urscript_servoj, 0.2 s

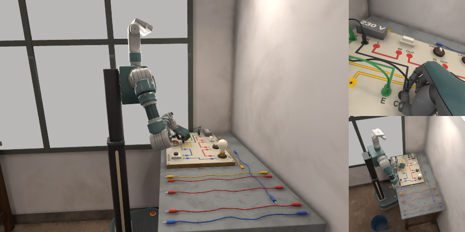R joints 10 27 -67 122 -19 -86 101, 356 27 843, 14 31 -94, 92 -40 0, 1, tips 19 34 107, 19 56 109, 6 45 62, -10 43 56, -22 42 51. Torso joints 788. Base. Camera -75 -1246 1323, 27 94 -22, 96 -28 -2
servoj([0.1810, 0.4780, -1.1780, 2.1366, -0.3313, -1.4948, 1.7563])
rq_move(251)
set_thumb([0.019, 0.034, 0.107])
set_index([0.019, 0.056, 0.109])
set_middle([0.006, 0.045, 0.062])
set_ring([-0.010, 0.043, 0.056])
set_little([-0.022, 0.042, 0.051])
set_torso([0.788])
set_base([0.000, 0.000, 0.0000])

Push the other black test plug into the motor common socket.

servoj([0.1708, 0.4839, -1.1803, 2.1244, -0.3383, -1.4755, 1.7686])
rq_move(255)
set_thumb([0.022, 0.058, 0.091])
set_index([0.024, 0.034, 0.090])
set_middle([0.006, 0.045, 0.063])
set_base([0.000, 0.000, 0.0001])
